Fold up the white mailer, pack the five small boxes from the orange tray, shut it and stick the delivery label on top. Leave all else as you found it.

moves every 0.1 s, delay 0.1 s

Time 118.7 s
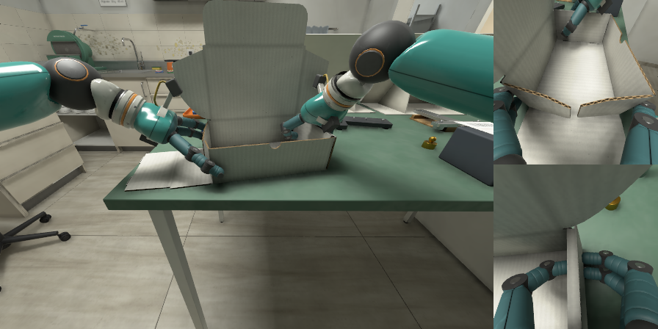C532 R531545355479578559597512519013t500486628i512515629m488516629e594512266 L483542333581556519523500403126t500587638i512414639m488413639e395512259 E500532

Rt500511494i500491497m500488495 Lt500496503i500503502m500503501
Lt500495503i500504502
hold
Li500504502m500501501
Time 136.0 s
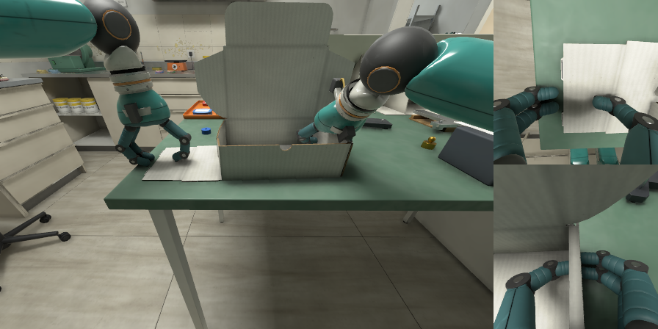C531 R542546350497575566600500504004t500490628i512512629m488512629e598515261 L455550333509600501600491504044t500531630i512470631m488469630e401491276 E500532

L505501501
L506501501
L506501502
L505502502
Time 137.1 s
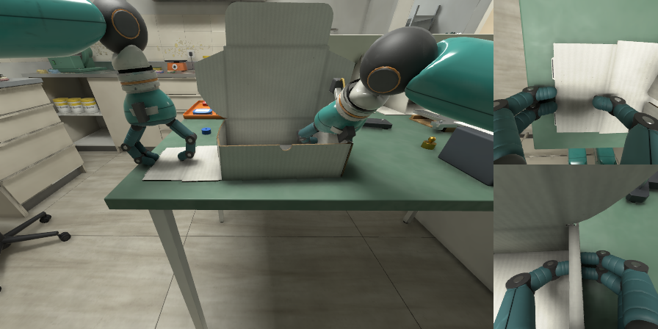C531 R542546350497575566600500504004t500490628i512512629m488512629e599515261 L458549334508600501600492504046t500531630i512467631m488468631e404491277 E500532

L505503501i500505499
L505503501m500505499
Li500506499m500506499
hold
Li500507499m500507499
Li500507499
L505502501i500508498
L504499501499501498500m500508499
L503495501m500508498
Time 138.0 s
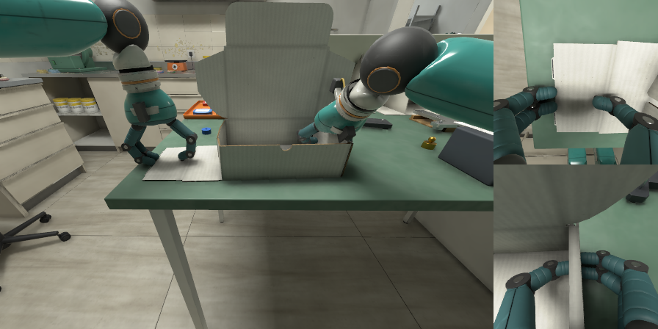C531 R542546350497575566600500504004t500490628i512512629m488512629e599515261 L458549334508600501600492504046t500531630i512468631m488468631e404491277 E500532

L505490501i500508498
L508487502
L510485502i500507498
L513483502i500507497
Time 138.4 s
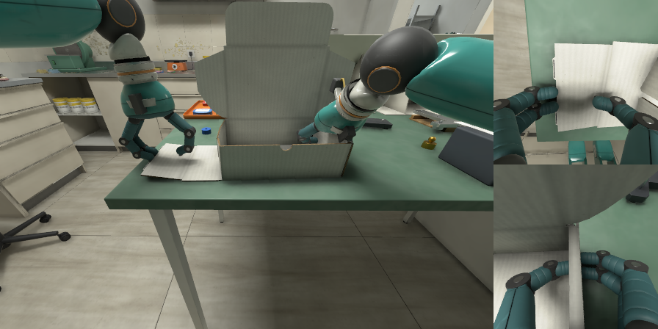C531 R542546350497575566600500504004t500490628i512512629m488512629e599515261 L458545333509600500600491504045t500531630i512469631m488469631e404489277 E500532

L515484502m500507497
L517486502
L519488502
L518491502m500505499
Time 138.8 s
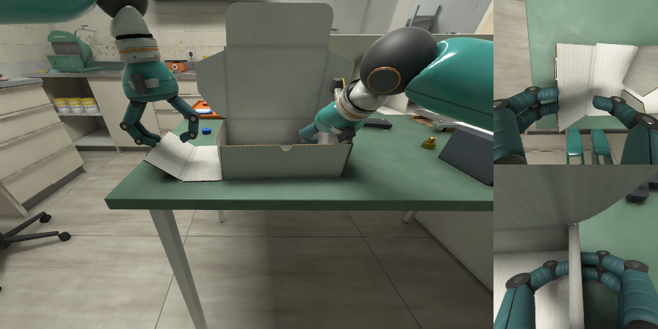C531 R542546350497575566600500504004t500490628i512512629m488512629e599515261 L462538334509600500600491504043t500531630i512471629m488471630e406486279 E500532

L512497502i500504500
Lm500502501
Li500501501m500501501
Li500500502m500500502
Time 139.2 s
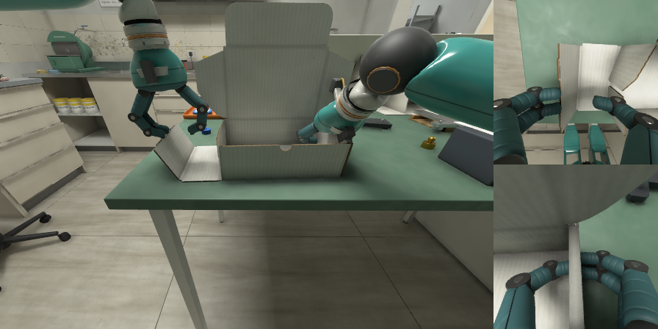C531 R542546350497575566600500504004t500490628i512512629m488512629e598515261 L465534334509600500600491504041t500531630i512473628m488473628e408485281 E500532

Li500500502m500499502
L502502501i500499502m500499502
L496496501m500499502
L487491501500500498500i500499501m500499501
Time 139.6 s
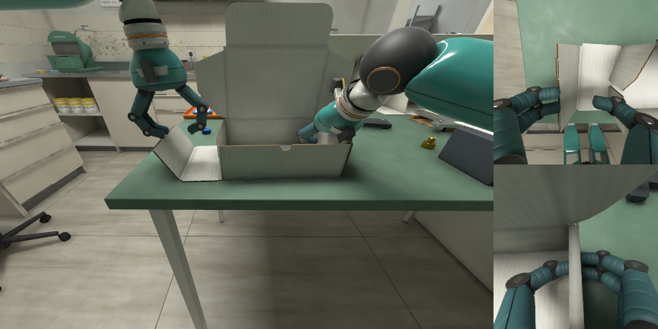C531 R542546350497575566600500504004t500490628i512512629m488512629e599515261 L465534334509600500600491504042t500531630i512472630m488472630e408485281 E500532

L476496501500500497500i500498500m500498500
L470509500499500496500
L474522500
L483531501500500498500
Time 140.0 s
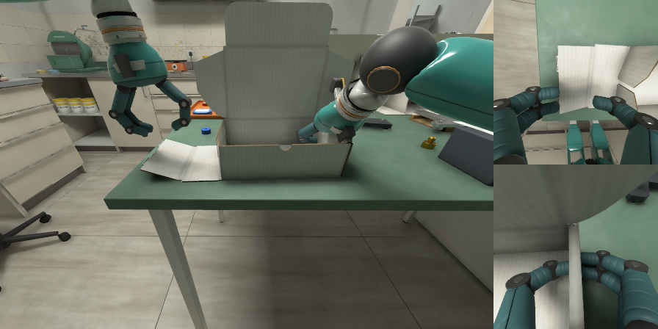C531 R542546350497575566600500504004t500490628i512512629m488512629e598515261 L456533333513599500599487504044t500531630i512470631m488470631e401485277 E500532

L492534501e495512493
L499532501
L506522502
L513512501
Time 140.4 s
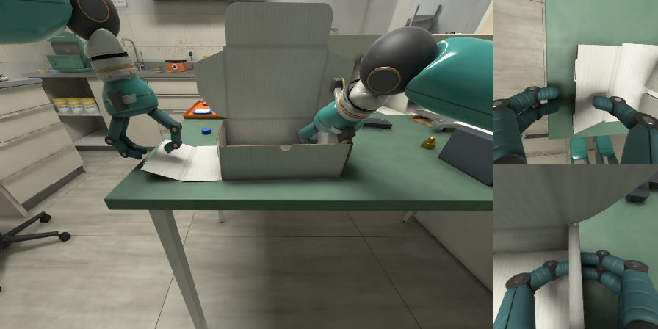C531 R542546350497575566600500504004t500490628i512512629m488512629e598515261 L452546333515599501599485503044t500531630i512470631m488470631e398490274 E500532

L517503502
L521501502500500499500
L522500503
L522501503500500498500
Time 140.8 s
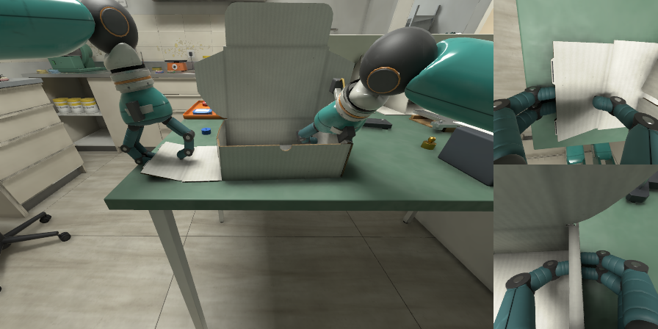C531 R542546350497575566600500504004t500490628i512512629m488512629e598515261 L458549333515599500599485503044t500531630i512470631m488470631e402492276 E500532

L523500502500500498500
L524499502500500497500
L520497502500500495500
L516495502500500493500
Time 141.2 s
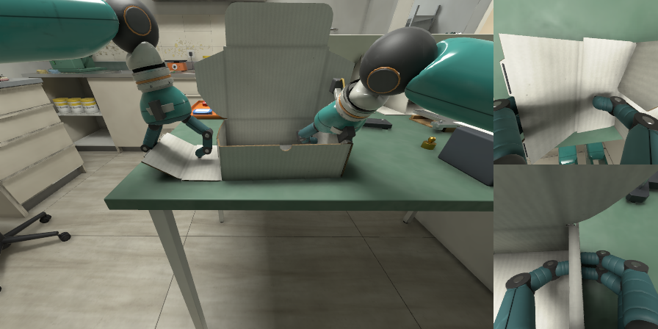C531 R542546350497575566600500504004t500490628i512512629m488512629e598515261 L469548334519598501598481503044t500531630i512469631m488469631e408494278 E500532

L514491502501500490500m500502499
L515487502502500488500i500505499
L514485501505499488500i500506499m500506499
L514484500508497489500i500506499m500506499
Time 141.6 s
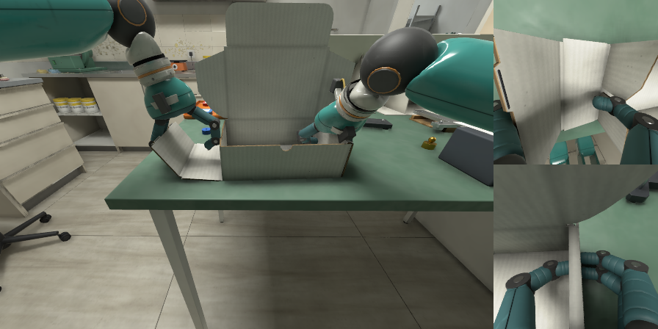C531 R542546350497575566600500504004t500490628i512512629m488512629e599515261 L473545334529596502596471504049t500531630i512465631m488465631e407495277 E500532

L518484499512495493500i500507499m500507499e486501492
L522485497514494498500
L525487496514495504500i500505499m500505499
L525491497511496507500m500503499
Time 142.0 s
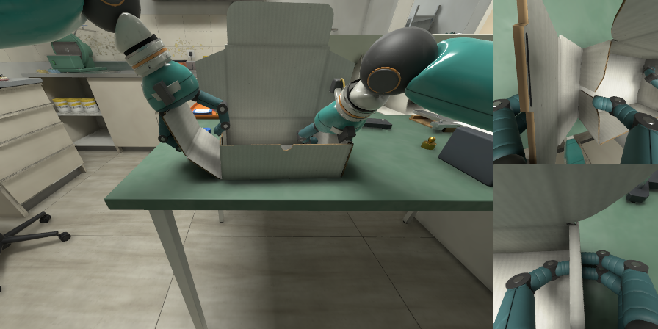C531 R542546350497576565600500505004t500490628i512512629m488512629e599515261 L481536334539590520591459504044t500531630i512470631m488471630e402495274 E500532

L527495499508497509500m500502499
L526499500505498511500
L517500501m500501500
L506501501501500502500i500502499
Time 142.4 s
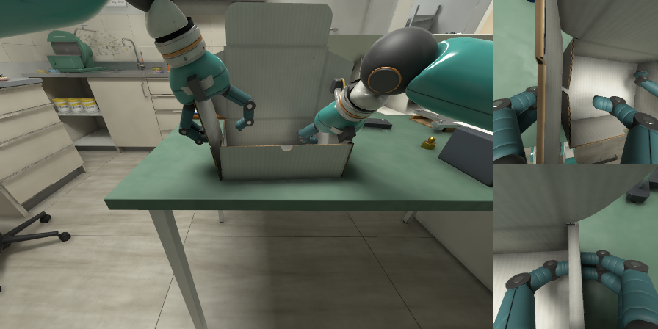C532 R542546350497576565600500505004t500490628i512512629m488512629e599515261 L491533333526590534596471503043t500531630i512471631m488471630e410493279 E500532

Li500501499
hold
L501502501m500501500
L498502501499500500500i500500499
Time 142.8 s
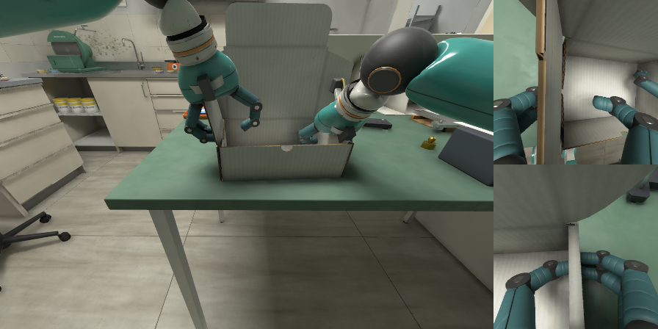C532 R542546350497576565600500505004t500490628i512512629m488512629e599515261 L492533333525590535596473503043t500531630i512471630m488470630e412493280 E500532

L486501499497500497500
L472500499496501495500
L464496499496501497500
L462489501496501500500i500500501m500499500e473487490
